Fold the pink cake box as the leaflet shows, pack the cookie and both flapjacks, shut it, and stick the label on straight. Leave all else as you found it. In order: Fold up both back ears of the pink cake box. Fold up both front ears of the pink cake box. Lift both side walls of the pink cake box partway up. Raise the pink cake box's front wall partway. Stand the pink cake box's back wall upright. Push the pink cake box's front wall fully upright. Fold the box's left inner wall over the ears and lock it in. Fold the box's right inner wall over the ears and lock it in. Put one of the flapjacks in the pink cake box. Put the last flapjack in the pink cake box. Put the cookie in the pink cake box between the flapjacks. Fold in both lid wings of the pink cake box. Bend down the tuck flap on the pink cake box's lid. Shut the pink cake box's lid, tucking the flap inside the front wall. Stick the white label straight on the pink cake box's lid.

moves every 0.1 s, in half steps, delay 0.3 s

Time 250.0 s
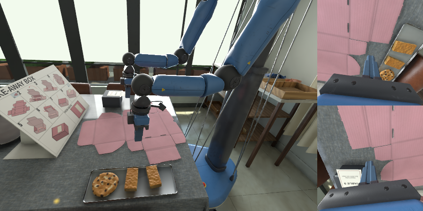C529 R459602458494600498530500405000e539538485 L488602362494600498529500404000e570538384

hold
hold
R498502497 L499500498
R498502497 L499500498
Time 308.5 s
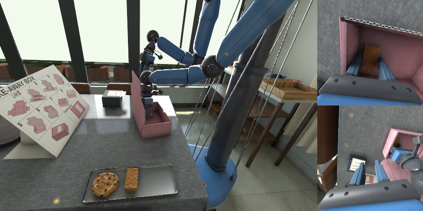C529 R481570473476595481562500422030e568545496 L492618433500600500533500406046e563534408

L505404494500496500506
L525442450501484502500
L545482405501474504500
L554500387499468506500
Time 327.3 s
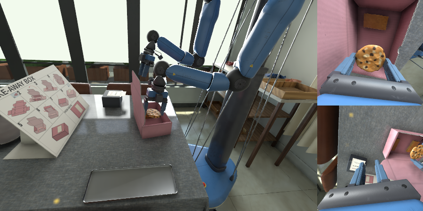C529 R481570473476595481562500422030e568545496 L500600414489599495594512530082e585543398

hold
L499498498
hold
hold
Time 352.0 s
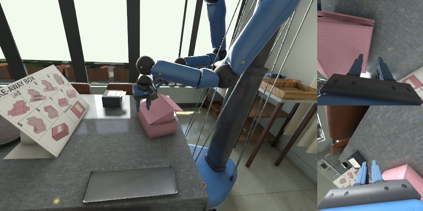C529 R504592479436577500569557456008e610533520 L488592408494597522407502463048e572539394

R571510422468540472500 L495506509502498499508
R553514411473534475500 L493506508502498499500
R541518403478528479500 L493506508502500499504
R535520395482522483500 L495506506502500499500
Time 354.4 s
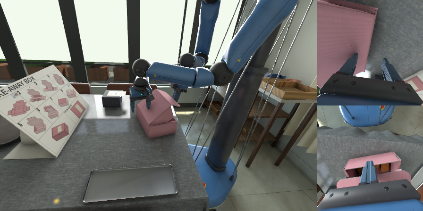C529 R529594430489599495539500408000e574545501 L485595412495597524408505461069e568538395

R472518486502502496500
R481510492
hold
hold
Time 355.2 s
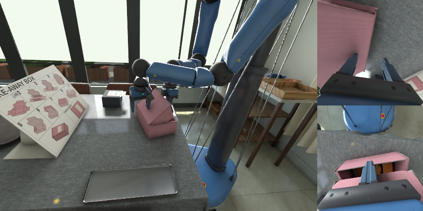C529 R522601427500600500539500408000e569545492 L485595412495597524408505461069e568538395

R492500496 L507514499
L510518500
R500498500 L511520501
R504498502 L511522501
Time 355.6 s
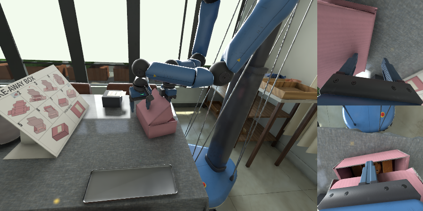C529 R520601426500600500539500408000e568545491 L485595412495597525408506462070e568538394

R508498504 L511526501
R511496504 L511528501
R510496503 L511532501
R508496504 L511534501
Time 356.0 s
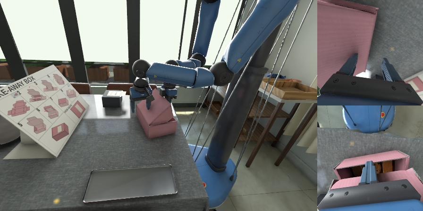C529 R521601427500600500539500408000e568545492 L486596412496597525408506462069e568538394

R507494502 L511536501
L511536501
hold
L507526499
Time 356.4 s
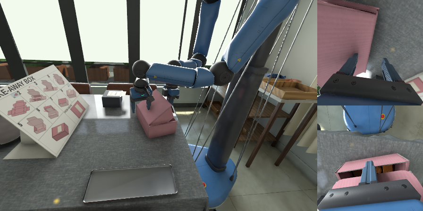C529 R525601428500600500539500408000e570545494 L486596413497597526408507462069e567537394

R499500498
hold
hold
hold
hold
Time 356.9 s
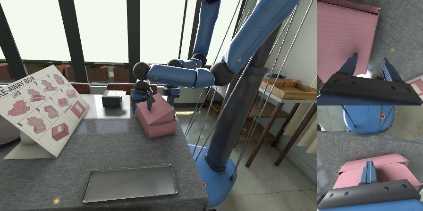C529 R525601428500600500539500408000e570545494 L487598413497597525408507462070e568538395

hold
R493500498 L504514499
R489500496 L504510499
R485500494 L504510499498500504500
R485502494
R491504495 L502510499
R495506496 L504514502
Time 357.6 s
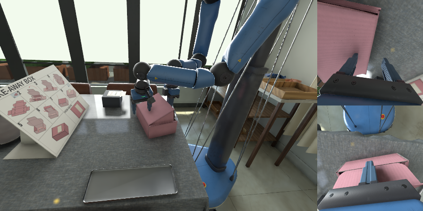C529 R523601428500600500539500408000e569545493 L487598413496597525408506462070e569538395

R495506496 L504516502
R495504496 L503516500
hold
hold
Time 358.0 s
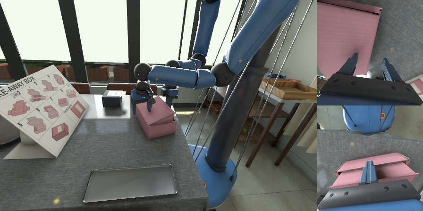C529 R522602428500600500539500408000e569545492 L487599413495597525408505462069e569538395

hold
R510490503 L504514502
R521482514
R517476542498500507500
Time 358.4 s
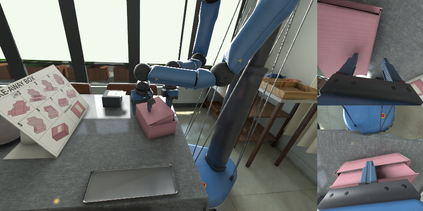C529 R522602428500600500539500408000e569545492 L487599413496597525408506462070e569538395

R505474569495498514510 L503502500500500503490
R496476579492498519508 L503482500
R488478580489498521510 L504462502498500501475
R476482580486500524500 L523466510492500499500
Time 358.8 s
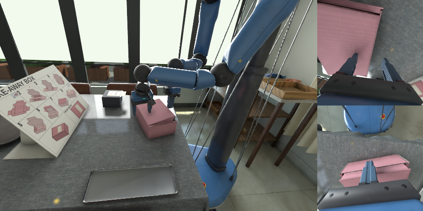C529 R525598434496600498539500408000e576545502 L487600413496597525408506462070e570539395

R463484579481502525508 L547482519486500498481
R452486575477502526500 L558490523485498497500
R447488569477502526503 L558490523485498497484
R449492555484500522500 L558490523485498497500
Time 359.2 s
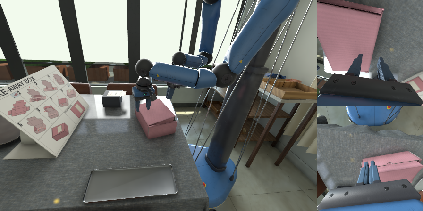C529 R521594452480597488540497409014e593540515 L491594414496598521408504461038e575540396

R452498542493498520504 L557492524485498497484
R455502530505492519500 L556492523484500495500
R458502525516484521504 L553500522486500495500
R459500522526474523500 L532538516492500496500
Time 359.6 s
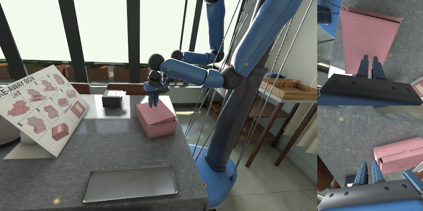C529 R510591465464590475541491409021e606537509 L504592420497600509409501459008e584543398

R461500518534468524504 L511572504
R460502513541464527500 L502564499500500500500
R457502510542462528505 L499530498
R455502510541464527500 L500490500
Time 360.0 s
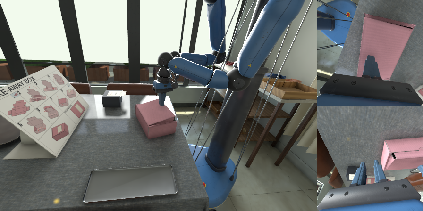C529 R501591471453586480555511417029e604538507 L513597423500600500409500459000e589544398

R453500508540466525505 L496460495501500502500
R449502506536468523500 L475454471508500504500
R444506506532470521505 L452464448518500507500
R434514503530472522500 L443470436522500508500
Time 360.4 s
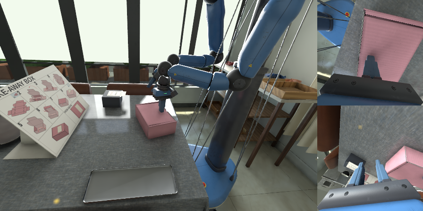C529 R491592473440580491569546444039e600540508 L513600423500600500409500459000e589544398

R427520501531472524500 L443470436519500508500
R423524499531470524500 L454476450513500507500
R422526497528470524500 L471486469509500505500
R439522496522478518500 L487494487
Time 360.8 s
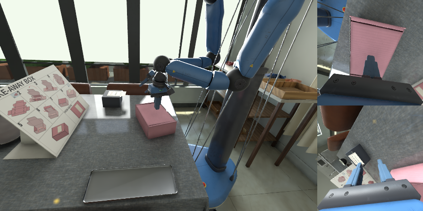C529 R478594474429570495569568475044e593542504 L503592412494599513409500459000e584543395

R460514498514486512503 L498498497
R482506499506494505500
hold
R500498500500500500500
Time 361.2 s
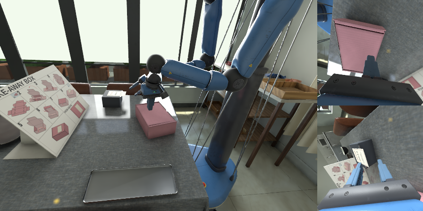C529 R463599473420560493560580503044e583544500 L497589406491598519409500459000e582542393

hold
R500500500
hold
hold
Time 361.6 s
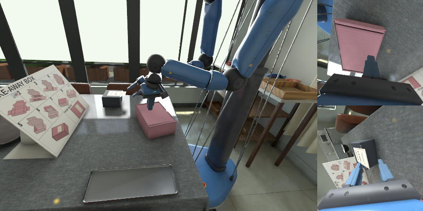C529 R461600473419559492558581505047e583544499 L498589406491598519409500459000e582542393

hold
R462506497500500500486
R430512494500498500475
R435510495 L499500498
R462506497500500500460
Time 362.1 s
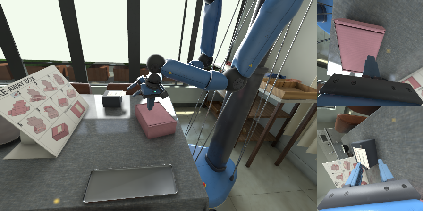C529 R458600473419559492558581505047e580545498 L498589406491598519409500459000e582542393

R482494499500500500463
R490482500
hold
hold
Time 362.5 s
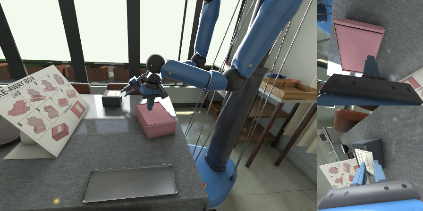C529 R448601472419558492558581506009e570545496 L498589406491598519409500459000e582542393

hold
hold
hold
R503498500
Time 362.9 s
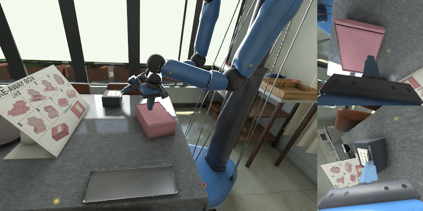C529 R447600472419558492558581506000e570545496 L498589406491598519409500459000e582542393

hold
hold
R506474501499500508500
R511446501498500517500
R517428502499502521500
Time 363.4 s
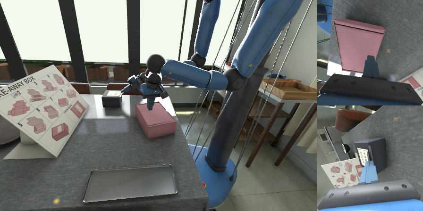C529 R448600472419558492558581506000e570545496 L498589406491598519409500459000e582542393

R518420501499500521500
R530444500498498517500
R542474498496496511500
R548490491496494508500
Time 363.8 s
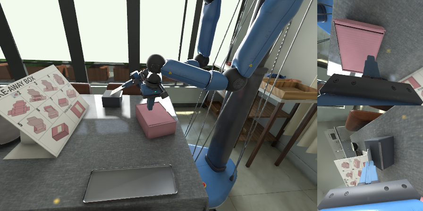C529 R451586472412546491546589505000e578545498 L498589406491598519409500459000e582542393

R552498482498492507500
R558502473498492507500
R560500466498492507500
R563502457499490506500
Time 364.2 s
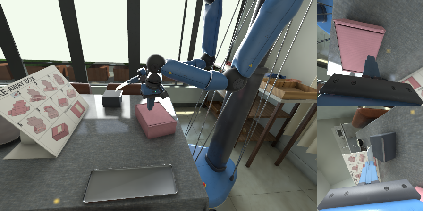C529 R461582470409540487540591504000e589543502 L498589406491598519409500459000e582542393

R566504449499490506500
R569506442498488504500
R573506434498486504500
R577508426500486503500
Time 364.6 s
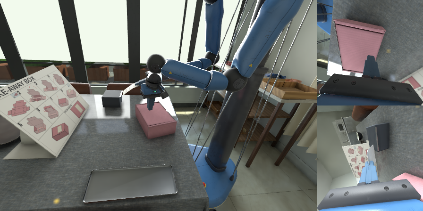C529 R475583461409536480536593506000e596540510 L498589406491598519409500459000e582542393

R580510418500486503500
R582512409501484502500
R582512406503482500500
R567512423502486499500
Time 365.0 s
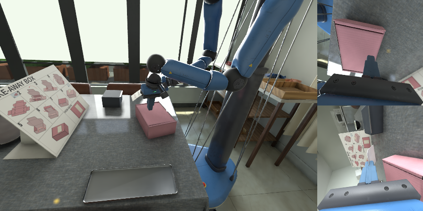C529 R492584445410534471532594509000e591539522 L498589406491598519409500459000e582542393

R545510447500490497500
R522506473
R505502491500498500500
R500500500
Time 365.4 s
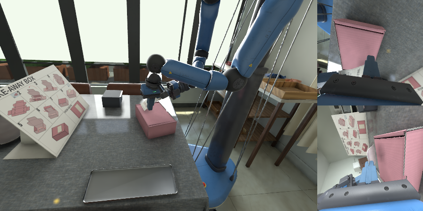C529 R507587429414534462531594514000e580540523 L498589406491598519409500459000e582542393

hold
hold
hold
hold
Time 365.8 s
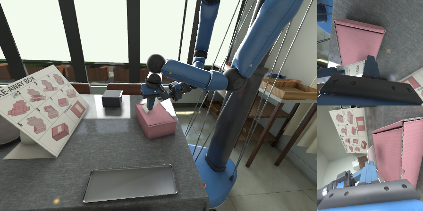C529 R508587428414534461531594514000e579541523 L498589406491598519409500459000e582542393

R499500498
hold
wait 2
R502520499500502500500 L499504506
R505540496500504500500 L497510512497500500500
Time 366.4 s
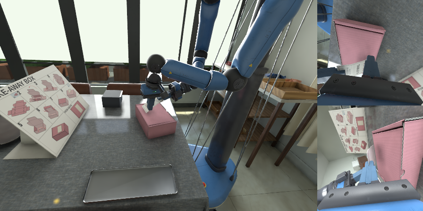C529 R507587427414534461531594514000e579541522 L498589406491598519409500459000e582542393

R509544498 L495512514496500498500
R512540503 L497510512496500498500
R511536507 L497510512496500498500
R508530504 L495510516493500498500
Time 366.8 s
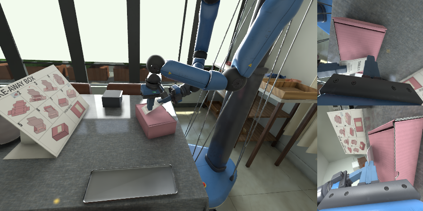C529 R508594427413534463531594513000e578542519 L497591408492598517409500459000e581542394

R506518501 L490514533489500496500
L485520549485498494500
L484530551481500492500
R498500501500500500513 L487538538483500491500
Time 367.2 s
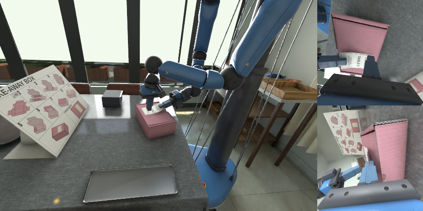C529 R510600428413534463531594513000e576542518 L496594412494599512409500459000e578541396

L493534521489500496500
R500498500 L499526506497500500500
R502494499
R500494500 L500506497
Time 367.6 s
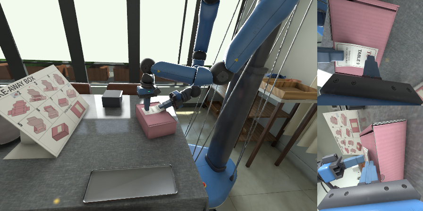C529 R510600428413533463531594513006e576542518 L493602421500600500409500459000e570538401

R500494500
hold
hold
hold
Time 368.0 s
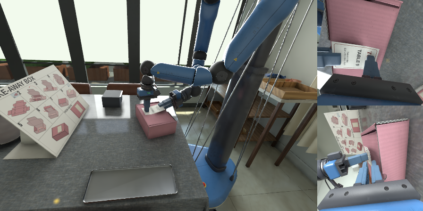C529 R510599428413533463531594513013e577542518 L493603421500600500409500459000e570538401

R500492536500502500508
R499482574500504500517
R490482589498512501500
R479484584498522504527 L500502500
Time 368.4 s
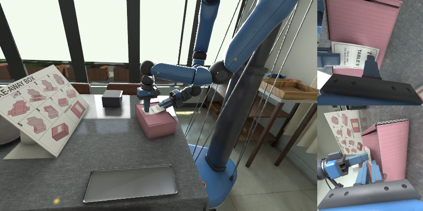C529 R510598431413534464531594513013e578541521 L493603421500600500409500459000e570538401

R475486572499528506500 L500492500
R476488561501528504500 L506482501
R476490554500530503500 L534486512
R479490544498532504500 L558500526
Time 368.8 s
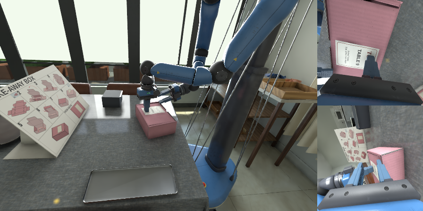C529 R507594449408532476531595508040e583538530 L493602421500600500409500459000e570538401

R488492527501520504500 L546514520
R496498508501506502500 L516520508
L501504502
L504484502
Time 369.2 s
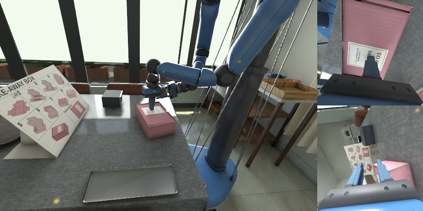C529 R502592459405529494529596502040e584538528 L501602424499600500409499459000e578541401

L532488516
L558500526
L545512519
L518522507
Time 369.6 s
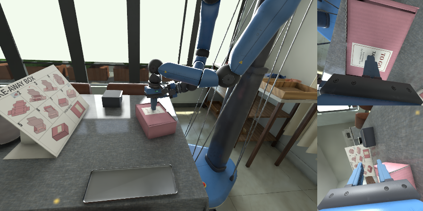C529 R502593459405529495529596502040e584538528 L504601426500600500409500459000e581542401

L501518502
hold
hold
hold
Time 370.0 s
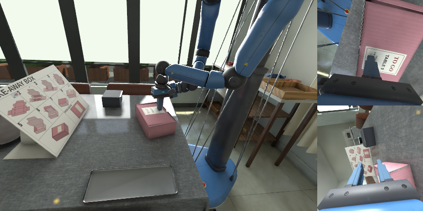C529 R503592459404529495529596502040e584538528 L511603429499600500409499459000e585543400

hold
hold
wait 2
R496500501
hold
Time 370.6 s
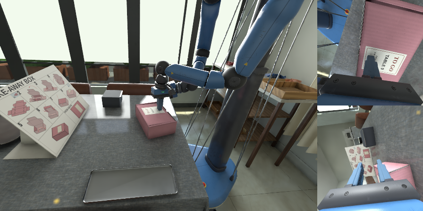C529 R502592458404529495529596502040e584538528 L511603429500600500409500459000e585543400

hold
hold
R496494511500506500507 L497476500500500500516
R494488522500510500511 L499444498501500502529
R492486526500510500500 L501436489504500502500
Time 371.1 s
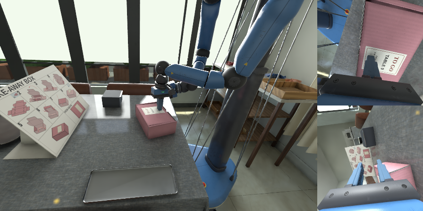C529 R502592459404529494529596502040e584538528 L511603429500600500409500459000e585543400

R495484526500512500508 L507448477505500504534
R497484525500512500500 L513454462509500505500
R494484525500510500504 L517460447512500509519
R494486525500510500500 L522466430516500511500
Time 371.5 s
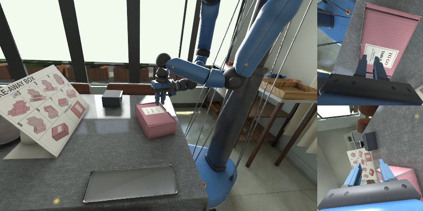C529 R500590464404529502529596499055e586538529 L511591426498600502409499459036e587543399

R494486525500512500500 L525472418517498512505
R494486525501512502500 L529478404521498514500
R494484525501510502500 L532484397522500516500
R496488518500508500500 L528492415518500514500
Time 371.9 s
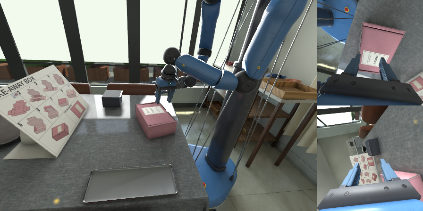C529 R499586470405530510530595497059e588537529 L516583411490599514409496458060e598545394

R497494512498506501500 L519498443513498510500
R498496507 L508500471
hold
hold
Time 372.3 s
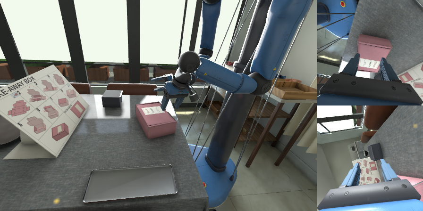C529 R498584474406529516529596495059e590537529 L522581393480594528410493457060e609545394

L500500500500500500500
hold
hold
R500500500
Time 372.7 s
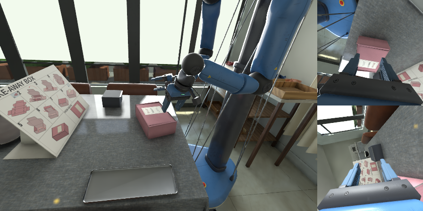C529 R498584474406529516528596495059e590537529 L522581392479594528410493457060e609545395

R500500500
R503500500
hold
hold
hold
